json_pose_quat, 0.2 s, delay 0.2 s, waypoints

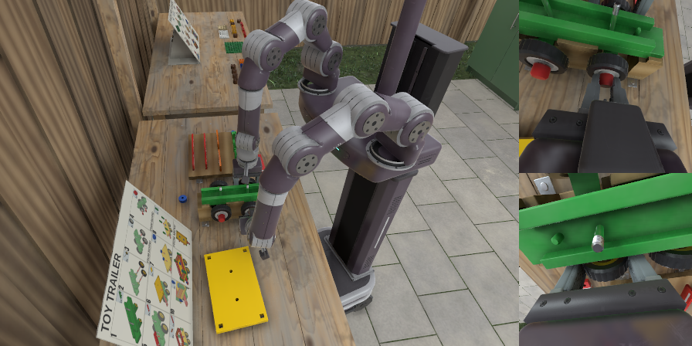R 347 -114 820, -2 -6 -100, 96 -27 0, 67. L 386 22 821, -21 -75 -62, -96 27 0, 21. Base. Camera 673 668 1693, -31 -65 -69, -91 41 3
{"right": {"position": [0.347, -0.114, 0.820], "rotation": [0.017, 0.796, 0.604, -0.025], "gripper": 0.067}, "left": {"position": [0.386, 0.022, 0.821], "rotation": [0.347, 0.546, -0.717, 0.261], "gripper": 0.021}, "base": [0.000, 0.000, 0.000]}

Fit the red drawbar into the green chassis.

{"right": {"position": [0.346, -0.116, 0.820], "rotation": [0.016, 0.795, 0.606, -0.023], "gripper": 0.082}, "left": {"position": [0.386, 0.023, 0.821], "rotation": [0.346, 0.547, -0.717, 0.258], "gripper": 0.045}}
